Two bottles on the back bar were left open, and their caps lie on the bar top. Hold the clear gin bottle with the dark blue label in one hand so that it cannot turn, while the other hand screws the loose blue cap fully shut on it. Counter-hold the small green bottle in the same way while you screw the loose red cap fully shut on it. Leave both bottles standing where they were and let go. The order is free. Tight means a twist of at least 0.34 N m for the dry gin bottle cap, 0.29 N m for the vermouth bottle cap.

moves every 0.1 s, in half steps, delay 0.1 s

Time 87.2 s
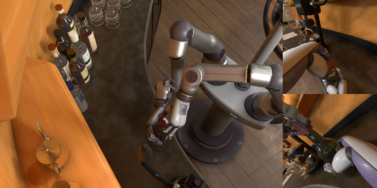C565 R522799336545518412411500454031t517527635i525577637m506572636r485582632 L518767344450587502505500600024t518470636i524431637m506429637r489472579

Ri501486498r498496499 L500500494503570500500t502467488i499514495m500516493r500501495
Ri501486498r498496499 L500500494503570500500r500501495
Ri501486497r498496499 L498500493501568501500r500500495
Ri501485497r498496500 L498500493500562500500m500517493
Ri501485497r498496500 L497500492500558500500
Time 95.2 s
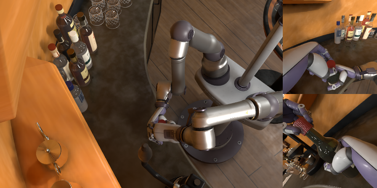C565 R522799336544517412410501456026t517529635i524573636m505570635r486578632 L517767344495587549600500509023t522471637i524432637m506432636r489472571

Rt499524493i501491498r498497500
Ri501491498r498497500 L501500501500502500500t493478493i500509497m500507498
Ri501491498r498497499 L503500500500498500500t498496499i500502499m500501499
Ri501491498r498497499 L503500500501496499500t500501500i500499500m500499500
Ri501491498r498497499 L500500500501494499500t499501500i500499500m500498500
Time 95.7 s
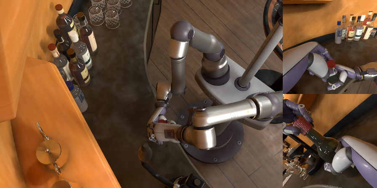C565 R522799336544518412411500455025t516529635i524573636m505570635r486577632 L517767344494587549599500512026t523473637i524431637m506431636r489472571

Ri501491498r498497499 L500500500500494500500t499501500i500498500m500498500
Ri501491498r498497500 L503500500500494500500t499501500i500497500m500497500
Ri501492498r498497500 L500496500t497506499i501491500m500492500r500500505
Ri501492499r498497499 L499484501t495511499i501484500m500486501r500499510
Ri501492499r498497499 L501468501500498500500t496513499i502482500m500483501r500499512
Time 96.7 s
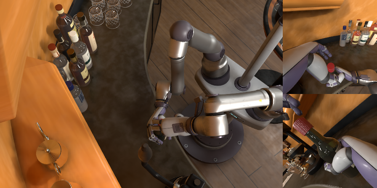C565 R522799336545517412411501454025t516529635i524573636m505570635r486578632 L524755345484586548595500532069t517492637i526406638m506406638r489469587

R476476503500506503500i501491499r498497500 L553486515499466499500
R459474507500520503500t504523494i501491499r498497499 L556488515499466499500
R447480509501530501500i501490498r498496499 L556488515499464499500
R445488507501534501500t506523494i501490498m500496499r498496499 L555488517500466500500
R445494507501538501500t506524494i501490498r498497500 L555490517500466500500
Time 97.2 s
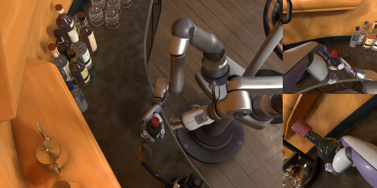C565 R509795337527517405404501473025t514530635i524573636m505570635r486578632 L539751349470587540579500561069t517492637i526406638m505405638r489469588

R447496506503540503500i501491498r498497500 L553488515499466499500
R444496506503540503500i501491498r498497500 L552488517499466499500
R444494506501540501500i501491498r498497499 L555488517500464500500
R445494504501540501500i501491498r498497499 L549488514500468500500
R445496504501540501500i501491498r498497499 L539490511500474500500
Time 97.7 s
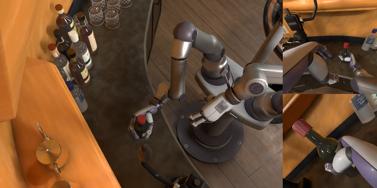C565 R493795339491517402400500509025t514529635i524573636m505570635r486577632 L553748353458587528556500583069t517492637i526406638m506405638r489469588

R445496504501538501500t506524493i501491498r498497500 L526494507500482500500
R444494503501540501500i501492499r498497500
R444494503501540501500i501492499r498497500
R446494503501538501500i501491499r498497499
R445496502503538500500i501490498r498497499
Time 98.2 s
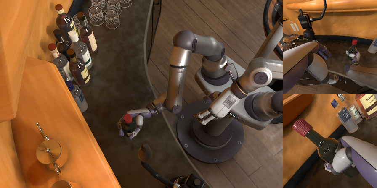C565 R476794341457517411410500544025t515530635i525574637m505570635r486577633 L556747354456587524549500587069t517492637i526406638m505405638r489469588

R442496502503540500500i501490498r498497499
R439496502501540501500t505524494i501490498r498498500
R436496502501538501500i501491498r498498500
R429496504501538499500i501491498r498498500
R420494506501536499500t506524493i501491498r498497499 L501500501
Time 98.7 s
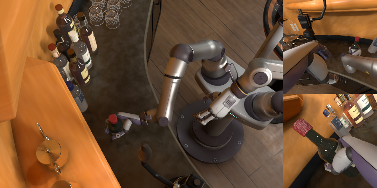C565 R457794343428517432431500573025t515529635i524573636m505570635r486577633 L556747354456587524549500587069t517492637i526406638m505405638r489469588

R410496508501532499500i501491498r498497499
R407498511500522500500i501491499r498497499
R404498514501514501500i501491499r498498500
R406498515i501491499r498498500
R419500513i501490498r498498500
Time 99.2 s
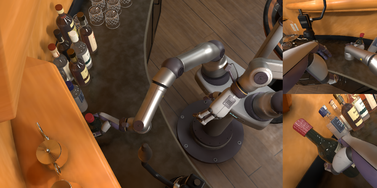C565 R431795346416517448447499585025t516530635i525574637m506569635r486577632 L556747354456587524549500587069t517492637i526406638m505405638r489469588

R440508510i501490498r498497499
R462514506i501490498r498497499
R478516504i501490498r498497499
R487514502i501490498r498498500
R496504502500498497500i501490498r498498500
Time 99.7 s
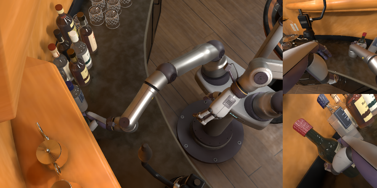C565 R420799348417516447446499584025t516530635i524573636m506569635r486577632 L556747354456587524549500587069t517492637i526406638m506405638r489469588

Ri501491498r498498500
R500498500501500499500i501491498r498497499
Ri501491498r498497499
Ri501491498r498497499
R501502501t503515497i501495499m500498499r499499500
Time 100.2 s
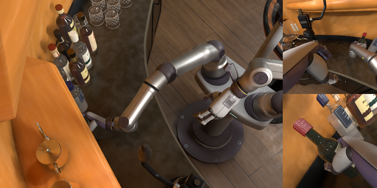C565 R420799348417517447446500584025t517530635i524573636m506569635r486576632 L556747354456587524549500587069t517492637i526406638m505405638r489469588

R500502500499502499500t500502500i500499500m500499500r499500500
R500500500t500499500i500501500m500501500r500501500
R503500500501502499500i500501500m500502500r500502500
Rt501500500i500502500m500502500r500502500
R503502500501502499500t501500500i500502500m500503500r500503500
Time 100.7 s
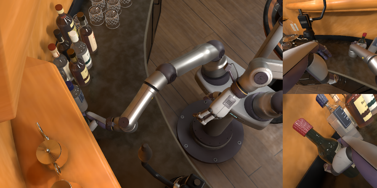C565 R420799348416517448447500585031t516526635i525576636m505572636r486579632 L556747354456587524549500587069t517492637i526406638m506405638r489469588

R504500501t501493501i501509501m500512501r499508501
R507500504t500484501i502518502m500518502r499513501
R509500505t500476501i502526501m500520502r498517501
R510500507t500479500i503529498m500521501r498518500
R515500511500502500500t500483500i502518499m500520500r498518500
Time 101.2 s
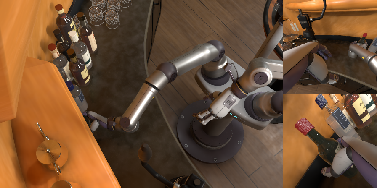C565 R422799350416517449448500585080t517503637i527604638m505595638r484598634 L556747354456587524549500587069t517492637i526406638m506405638r489469588

R523502513500508500500t500487500i501506501m500517500r499516500
R535500518500516500500r499508500
R552498525500518500500i500500501m500505500r500504500
R567498530500514500500
R582494531500500500500
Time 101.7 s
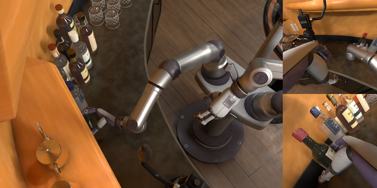C565 R434799356411517458458500591105t516490636i528612638m505612638r483613634 L556747354456587524549500587069t517492637i526406638m506405638r489469588

R593490522500488500500
R601488504500486500500
R598488486501488499500
R591488479501490499500
R575490482500494500500
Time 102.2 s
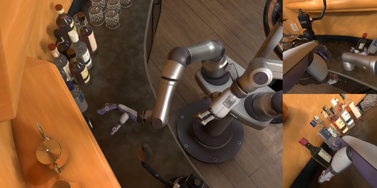C565 R462795355416517448447500585105t516490636i528612638m506613638r483613634 L556747354456587524549500587069t517492637i526406638m506405638r489469588

R553492486500496500500
R533496490500496500500
hold
R503500497
hold
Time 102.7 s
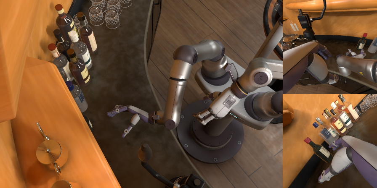C565 R468795353417517447446500584105t516490636i528612638m506613638r483613634 L556747354456587524549500587069t517492637i526406638m506405638r489469588

hold
hold
hold
hold
hold
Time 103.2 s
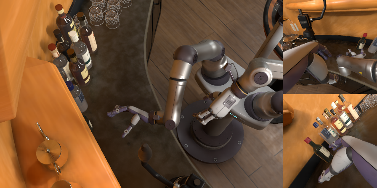C565 R469795353417517446446500584105t516490636i528612638m505613638r483613634 L556747354456587524549500587069t517492637i526406638m505405638r489469588

hold
hold
hold
hold
hold
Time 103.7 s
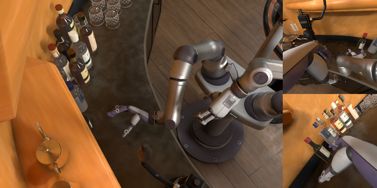C565 R469795353417517446446500584105t516490636i528612638m505613638r483613634 L556747354456587524549500587069t517492637i526406638m505405638r489469588

done
